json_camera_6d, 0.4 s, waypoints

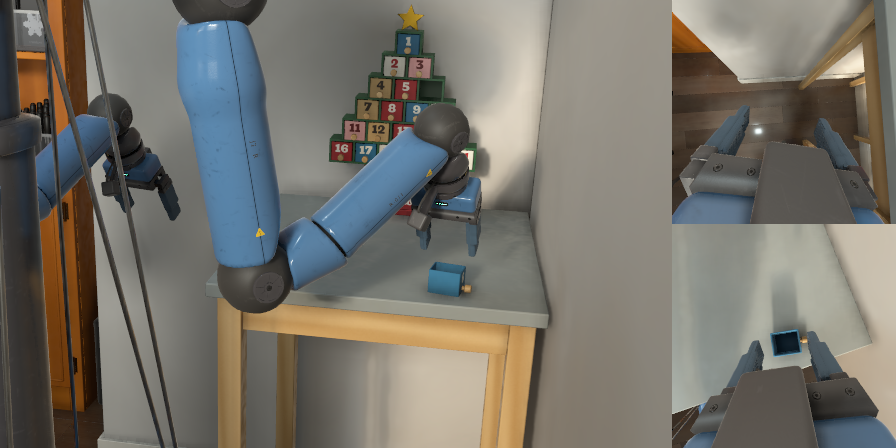R 175 27 1334, 14 69 71, 94 13 -31, 64. L -353 -31 1643, 16 70 70, 92 14 -36, 94. Base. Camera 1259, 4 -95 -30
{"right": {"position": [0.175, 0.027, 1.334], "rotation": [0.312, -0.713, 0.628, 0.940, 0.135, -0.314], "gripper": 0.064}, "left": {"position": [-0.353, -0.031, 1.643], "rotation": [0.350, -0.701, 0.621, 0.922, 0.144, -0.358], "gripper": 0.094}, "base": [0.000, 0.000, 0.000]}

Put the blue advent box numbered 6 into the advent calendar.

{"right": {"position": [0.173, 0.071, 1.348], "rotation": [0.311, -0.708, 0.634, 0.940, 0.131, -0.314], "gripper": 0.064}, "left": {"position": [-0.353, -0.032, 1.643], "rotation": [0.350, -0.701, 0.621, 0.922, 0.144, -0.358], "gripper": 0.094}, "base": [0.000, 0.000, 0.000]}
